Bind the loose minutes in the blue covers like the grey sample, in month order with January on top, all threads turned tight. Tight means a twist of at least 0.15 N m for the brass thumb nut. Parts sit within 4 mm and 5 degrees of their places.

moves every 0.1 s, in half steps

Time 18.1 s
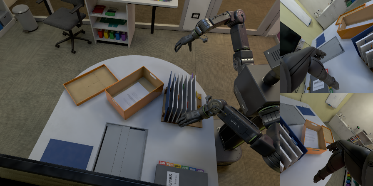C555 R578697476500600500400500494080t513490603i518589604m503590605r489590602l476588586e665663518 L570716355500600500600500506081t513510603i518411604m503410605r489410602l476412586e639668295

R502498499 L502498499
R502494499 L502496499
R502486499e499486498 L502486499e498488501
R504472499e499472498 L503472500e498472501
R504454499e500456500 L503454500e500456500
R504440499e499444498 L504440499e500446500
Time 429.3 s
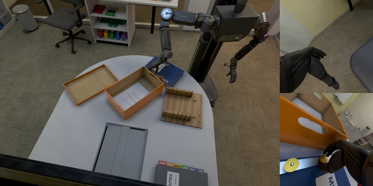C555 R534774497500600500402500481032t512517604i520561605m505561605r491534556l482533550e556686562 L744852544500600500491500600081t513510603i518411604m503410605r489410602l476412586e779745580

R502498499498448501500
R501498502498450501500
R501498502500448500500
R500498500500448500500
R502498499500448500500
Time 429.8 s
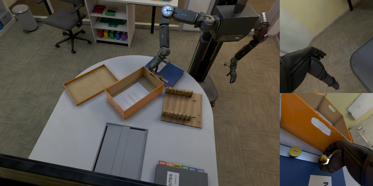C555 R534774497500600500414500448032t512517604i520561605m505561605r491534556l482533550e557682567 L744852544500600500491500600081t513510603i518411604m503410605r489410602l476412586e779745580

R502498499500450500500
R502498499500450500500
R502498499500450500500
R502498499500448500500
R501498502500448500500
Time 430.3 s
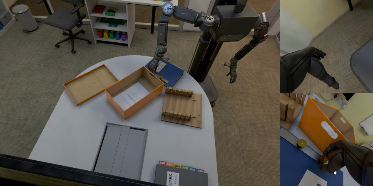C555 R534774496500600500437500422032t512517604i520561605m505561605r491534556l482533550e558678567 L744852544500600500491500600081t513510603i518411604m503410605r489410602l476412586e779745580

R503498500500448500500
R502498499500448500500
R502498499500450500500
R502498499500450500500
R501498502500450500500
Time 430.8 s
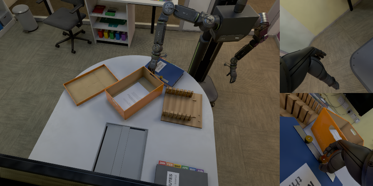C555 R534773496500600500467500406032t512517604i520561605m505561605r491534556l482533550e557673562 L744852544500600500491500600081t513510603i518411604m503410605r489410602l476412586e779745580

R503498500500450500500
R503498500500452500500
R502498499500458500500
R502498499500466500500
hold
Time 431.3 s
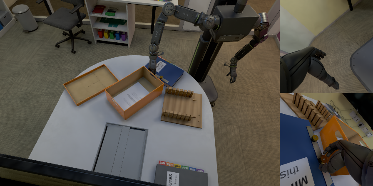C555 R534773496499600500497500400032t512517604i520561605m505561605r491534556l482533550e557671557 L744852544500600500491500600081t513510603i518411604m503410605r489410602l476412586e779745580

hold
R501500502
hold
hold
hold
R502500499t500503500i500497500m500498500
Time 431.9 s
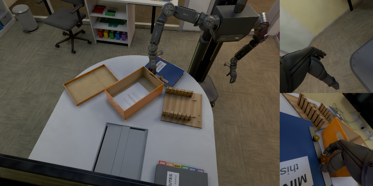C555 R534773496500600500501500400032t513517604i520561605m505561605r491534556l482533550e556671556 L744852544500600500491500600081t513510603i518411604m503410605r489410602l476412586e779745580

R503502498t500509500i500491500m500492500
Rt500508500i500493500m500493500
Rt501509498i499496499m500496499r500500499l500500499
R502500499t502518494i498492497m500493497r500500497l500500498
Rt503526490i498488496m500489495
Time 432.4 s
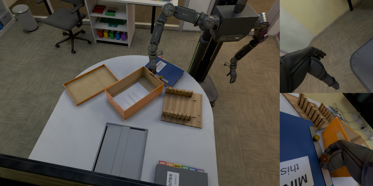C555 R534774496500600500501500400016t513525604i519553605m505554604r491534554l482533549e556671556 L744852544500600500491500600081t513510603i518411604m503410605r489410602l476412586e779745580

Rt503526490i498488496m500489495l501500498
Rt503527488i498487495m499488494r500500498l501500498
Rr500500498
Rm499488495r500500498l500500498
Rr500500498l500500498
hold
R500498497500510500500t502527488r500500498l500501498
R500498497500522500500
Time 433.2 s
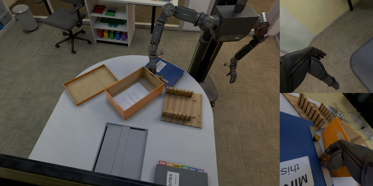C555 R535774496500600500501500400015t513525604i519553605m504553604r492533550l482534545e556671556 L744852544500600500491500600081t513510603i518411604m503410605r489410602l476412586e779745580

R500498497500532500500
R500498497500536500500r500501499l500501499
R499498498500538500500
R499498498500538500500
R499498498498538501500
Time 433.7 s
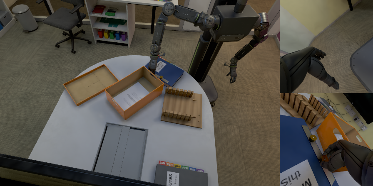C555 R535774496500600500479500402015t512525604i519553605m504553604r492534548l482535543e557672560 L744852544500600500491500600081t513510603i518411604m503410605r489410602l476412586e779745580

R499498498498538501500r500501499
R499498498500538500500
R499498498500538500500
R499498498500538500500
R499498498500538500500
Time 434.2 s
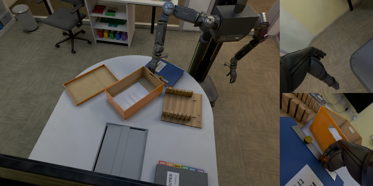C555 R535774496500600500456500410015t512525604i519553605m504553604r492535547l482535543e558675565 L744852544500600500491500600081t513510603i518411604m503410605r489410602l476412586e779745580

R499498498500538500500
R499498498500538500500
R499498498500538500500
R497498500500538500500
R497498500501538502500
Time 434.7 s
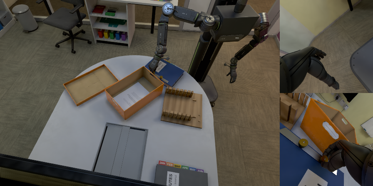C555 R535774496500600500435500424015t511526604i519552605m504553604r492535547l482535543e558680569 L744852544500600500491500600081t513510603i518411604m503410605r489410602l476412586e779745580

R497498500501538502500
R497498500501538502500
R497498500500540500500
R497498500498540501500
R497498500498540501500
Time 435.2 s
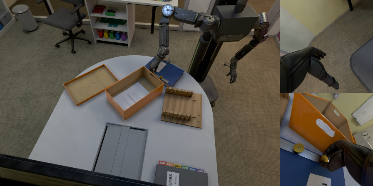C555 R535774496500600500418500443015t510526604i519552604m504553604r492535547l482535543e558683568 L744852544500600500491500600081t513510603i518411604m503410605r489410602l476412586e779745580

R497498500500538500500
R498498501500538500500
R497498502500538500500
R497498502501538502500
R497498502501538502500
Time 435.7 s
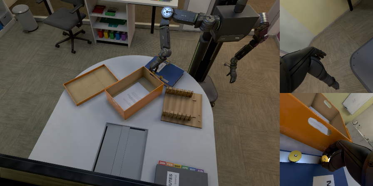C555 R535774496500600500407500465014t510526604i519552604m504553604r492535547l482535543e557685566 L744852544500600500491500600081t513510603i518411604m503410605r489410602l476412586e779745580

R497498502501538502500
R497498502500540500500
R497498502500540500500t507527488r500501499
R497498502500540500500
R497498502501538502500
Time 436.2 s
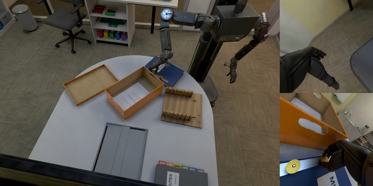C555 R535774496500600500401500489014t510526604i520552604m504553604r492536547l482535543e555687561 L744852544500600500491500600081t513510603i518411604m503410605r489410602l476412586e779745580

R497498502501538502500
R498498504501538502500e491502469
R498498504500540500500e493494465 Le498498501
R498498504500538500500
R498498504500528500500
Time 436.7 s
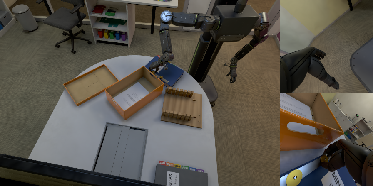C555 R534774496500600500401500514014t510526604i520552604m504553604r492536547l482535543e554687555 L744852544500600500491500600081t513510603i518411604m503410605r489410602l476412586e779744580

hold
hold
Rt508527488
hold
hold
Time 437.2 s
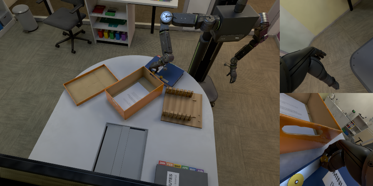C555 R534774496500600500402500520014t510526604i520552604m504553604r492536547l482535543e554687554 L744852544500600500491500600081t513510603i518411604m503410605r489410602l476412586e779744580

R501498502500500500500
hold
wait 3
Rt508527487
hold
hold
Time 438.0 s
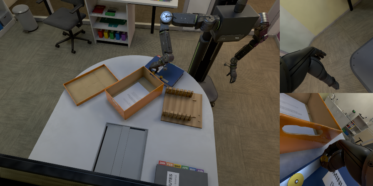C555 R534774496500600500402500520014t511526603i520552604m504553604r492536547l482535543e554687554 L744852544500600500491500600081t513510603i518411604m503410605r489410602l476412586e779744580

Rt506520493i499491497m500491496
Rt502506499i500497499m500497499
Rt500499500i500501500m500501500
Rt500499500i499502500m500502500
Rt500499500i499502500m500502500
Rt500499500i499502500m500502500
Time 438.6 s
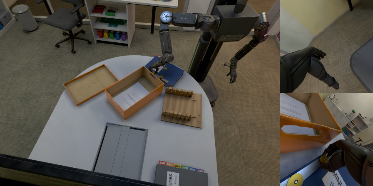C555 R534774496500600500402500520020t510523604i520555605m504556604r492536547l482535543e554687554 L744852544500600500491500600081t513510603i518411604m503410605r489410602l476412586e779744580

R502500499t501494500i500506500m500506500r500500501l500500501
Rt502493500i500507500m501505500r500499503l501498502
Rt502495500i500505500r500498506l500498504
Ri500501501m501501501r500500504l500499503
R503498500500496500500m501501501r500500502
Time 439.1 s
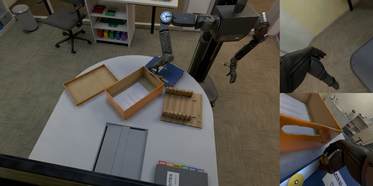C555 R534774496500600500402500520032t512517604i520562605m505561605r492535552l482533547e554688553 L744852544500600500491500600081t513510603i518411604m503410605r489410602l476412586e779744580

R501498502501486502500r500500502l500500501
R500498503501472502500l500500501e503478510
R500498503500460500500l500500501
R500498503500452500500r500499502l501500503
R501498502500448500500i500501500
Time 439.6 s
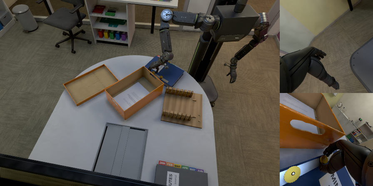C555 R534774496500600501400500499032t512516604i520561606m506562605r492534554l482533549e554685556 L744852544500600500491500600081t513510603i518411604m503410605r489410602l476412586e779744580

R500498500500446500500l500500501
R501498502500444500500
R501498502500446500500
R503498500500446500500l500500501
R503498500498446501500
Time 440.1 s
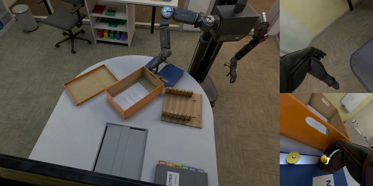C555 R534774496500600501407500463033t512516604i520562606m506562605r492533555l482533550e556681561 L744852544500600500491500600081t513510603i518411604m503410605r489410602l476412586e779744580

R502498499498446501500
R500498500500446500500
R501498502500446500500
R501498502500446500500
R501498502500446500500
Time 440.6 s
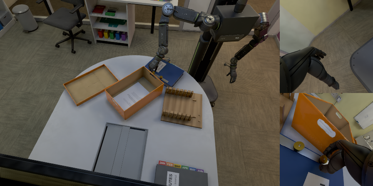C555 R534774496499600500426500432033t512516604i520562606m506562605r492533555l482533550e557677564 L744852544500600500491500600081t513510603i518411604m503410605r489410602l476412586e779744580

R503498500499446498500
R502498499500446500500
R502498499500446500500
R500498500500446500500
R503498500500446500500
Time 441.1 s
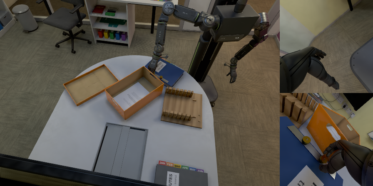C555 R534774496499600500455500411033t512516604i520562606m506562605r492533555l482533550e558674564 L744852544500600500491500600081t513510603i518411604m503410605r489410602l476412586e779744580

R503498500500446500500
R503498500500446500500
R502500499500446500500
R502500499499448498500
R500498500500456500500
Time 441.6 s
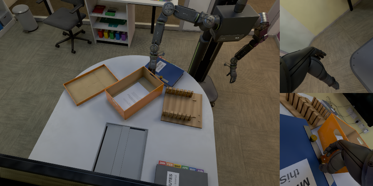C555 R534774496499600500490500401033t512516604i520562606m506562605r492533555l482533550e557672560 L744852544500600500491500600081t513510603i518411604m503410605r489410602l476412586e779744580

R501498502500466500500
hold
R503498500500490500500
hold
hold
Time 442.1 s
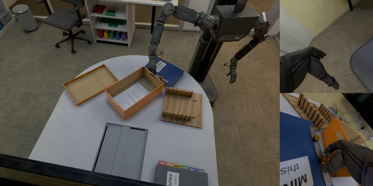C555 R534774496500600500502500400033t512516604i520562606m506562605r492533555l482533550e556672558 L744852544500600500491500600081t513510603i518411604m503410605r489410602l476412586e779744580

hold
R502502499t500502501i500495500m500496500
R502502496t500508501i500490500m500491500
Rt500512501m500489500
Rt500506500i500493500m500494500
R502500499i500497499m500499499
Rt501514496i499493498m499494497r500500499l501500499
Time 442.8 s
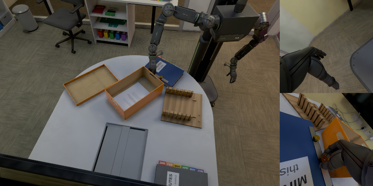C555 R534774496500600500502500400018t512522605i520552606m506553606r492533555l482533550e556673558 L744852544500600500491500600081t513510603i518411604m503410605r489410602l476412586e779744580

Rt503524491i498489496m499490495r500500498l501500498
Rt503527489i498488495m499488494r500500497
Rt503527489i498486495m500487494l500500498
Rt503527489m500486494r500500498l500500498
Rt503528488i498486495m499486494r500500498l500500498
R502498499500502500500r500500498l500500498
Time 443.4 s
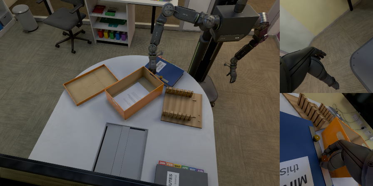C555 R534774496500600500502500400015t513524605i521551605m506552605r492533551l482533547e556673558 L744852544500600500491500600081t513510603i518411604m503410605r489410602l476412586e779744580

R500498500500510500500t502526490i497488496m499488495r500500498
R500498500500522500500t501524491i497489496r500500498l500501498
R502498499500530500500t501523491m500489495
R500500500500536500500t502521492i498490496r499501498l500501498
R500500500500536500500t502520493m499490496
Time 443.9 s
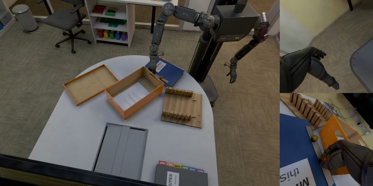C555 R534774496500600500489500401015t511524605i520551605m506553605r492534548l482534544e557673560 L744852544500600500491500600081t513510603i518411604m503410605r489410602l476412586e779744580

R500498500500538500500t503520493i499491497
R500498500500538500500t504521493r500501499l500501499
R498498501500538500500t506522492i498491497m499489495
R500498500500538500500
R500498500500536500500
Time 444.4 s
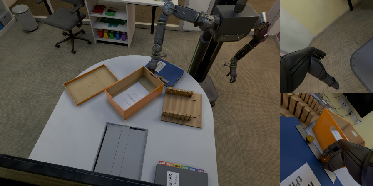C555 R534774496500600499465499406014t509524604i521550605m505552605r492535547l482536543e557673563 L744852544500600500491500600081t513510603i518411604m503410605r489410602l476412586e779744580

R499498498500538500500t508522492i497490496r500501500
R499498498500536500500
R498498501500538500500
R500498500500538500500
R498498501501538502500
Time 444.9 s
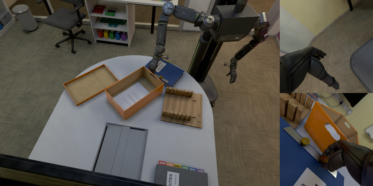C555 R534774496500600499443499418015t510524604i520551605m505552605r492536547l482536543e558676565 L744852544500600500491500600081t513510603i518411604m503410605r489410602l476412586e779744580

R500498500501536502500t509523492i497489496m499489495e500520510
R500498500500530500500
R498498501500524500500
R498498501500518500500
R498498501500514500500
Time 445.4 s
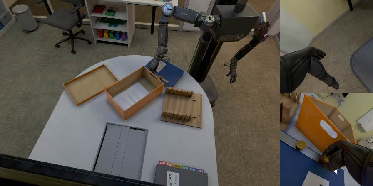C555 R534774496500600500428500430015t510524604i520551605m504552605r492536547l482536543e558679567 L744852544500600500491500600081t513510603i518411604m503410605r489410602l476412586e779744580

R498498501500512500500
R498498501500512500500
R500498500500514500500
R500498500501514502500
R500498500500514500500
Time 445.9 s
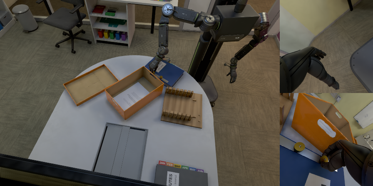C555 R534774496500600500423500437015t510524604i520551605m504552605r492536547l482536543e557680566 L744852544500600500491500600081t513510603i518411604m503410605r489410602l476412586e779744580

R498498501500512500500
R498498501500512500500
R498498501500512500500t510523492i498488496
R500498500501514502500
R500498500500514500500
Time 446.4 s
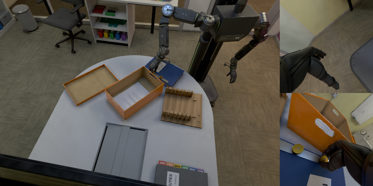C555 R534774496500600500418500443014t511524604i521551606m504551605r492536547l482536543e557680566 L744852544500600500491500600081t513510603i518411604m503410605r489410602l476412586e779744580

R500498500500514500500
R500498500500512500500t509522492m501491496
R500498500500512500500
R500498500500514500500t509521493
R500498500500520500500
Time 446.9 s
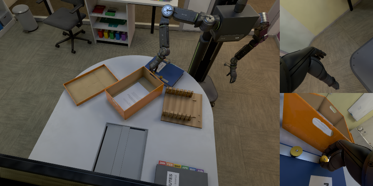C555 R534774496500600500413500450015t511524604i521551606m505552605r492536547l482536543e557681565 L744852544500600500491500600081t513510603i518411604m503410605r489410602l476412586e779744580

R500498500500528500500
R500498500501534502500t509520494i497489496m500491497
R500498500501538502500
R501500502500538500500i497490496m499492496
R501500502500538500500t509519493m499492496
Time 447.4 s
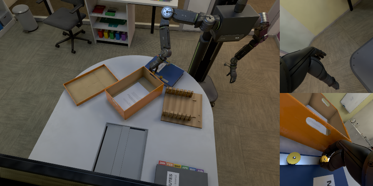C555 R534774496499600500405499469015t511523605i521550605m506552606r492536547l482536543e556683562 L744852544500600500491500600081t513510603i518411604m503410605r489410602l476412586e779744580

R501500502500538500500t509518494i497491497
R501498502500536500500
R501498502500530500500t510521493i497489496m500491496
R500498500500524500500t509522492m500490496
R501498502500518500500
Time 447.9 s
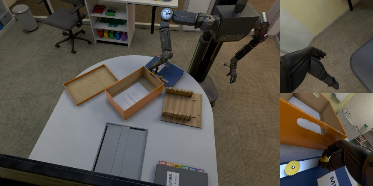C555 R534774496500600500400500490015t512524605i521551606m505552605r492536547l482536543e555685559 L744852544500600500491500600081t513510603i518411604m503410605r489410602l476412586e779744580

R501498502500516500500
R501498502500514500500
R501498502500514500500
R501498502500498500500
hold
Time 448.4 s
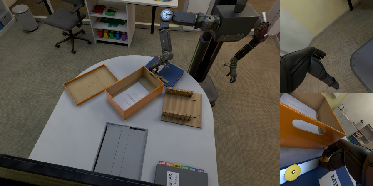C555 R534774496500600500400500498015t512524605i521551606m505552605r492536547l482536543e555685557 L744852544500600500491500600081t513510603i518411604m503410605r489410602l476412586e779744580

hold
hold
hold
R501498502500488500500
R501498502500476500500
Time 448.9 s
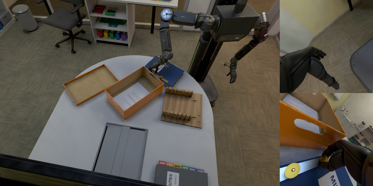C555 R534774496500600500400500494015t513524605i521551606m505552605r492536547l482536543e555685558 L744852544500600500491500600081t513510603i518411604m503410605r489410602l476412586e779744580

R501498502500476500500t509521493i497488495
hold
hold
Rt506520493m500491496
hold
Rt505521492
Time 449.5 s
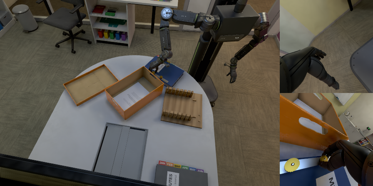C555 R534774496500600500401500483015t515524605i520551606m506552605r492536547l482536543e555684560 L744852544500600500491500600081t513510603i518411604m503410605r489410602l476412586e779744580

Rt504516495i498490497m499493497
Rt501506499i499497499m500498499
Rt500499500i500501500m500501500
Rt501499500i500501500
Rt501498500i500502500m500502500
Rt501498500i499502500m500502500
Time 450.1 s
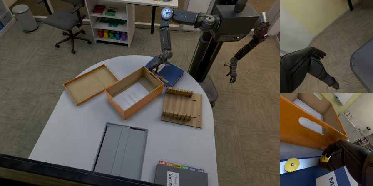C555 R534774496500600500401500483020t515521605i521554606m505554606r492536547l482536543e555684560 L744852544500600500491500600081t513510603i518411604m503410605r489410602l476412586e779744580

Rt500495500i500506500m500506500r500499501l500499501
Rt499494499i499508499m500508499r500498503l500500502
Rt498497500m500506500r500499505l500499503
Ri499503500m500503500l501498505
R502496499r500500502
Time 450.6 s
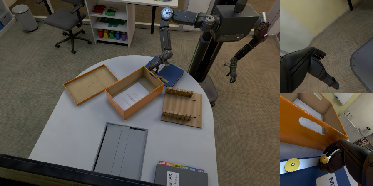C555 R534774496500600500401500483033t513517605i520562605m505562605r492534552l482533547e555684560 L744852544500600500491500600081t513510603i518411604m503410605r489410602l476412586e779744580

R502478499500496500500r500500502l500500502
R505462496500490500500l500500502
R509462495500476500500r500500502
R514474492500462500500r500500502
R516488488500452500500
